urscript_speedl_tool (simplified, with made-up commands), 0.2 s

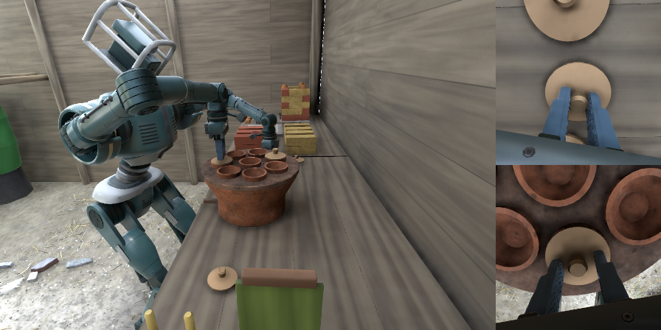R -107 311 861, 0 100 0, -9 0 -100, 35. L 89 496 1241, 1 100 0, 34 -1 94, 19. Base. Camera 527, -2 38 92, 100 5 0

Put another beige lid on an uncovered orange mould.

right: speedl(in_tool([0.000, 0.000, -0.032, 0.00, 0.00, 0.00]), a=5)
right: rq_move(173)
left: speedl(in_tool([-0.001, -0.003, -0.043, 0.00, 0.00, 0.00]), a=5)
left: rq_move(255)
set_base([0.000, 0.000, 0.00])
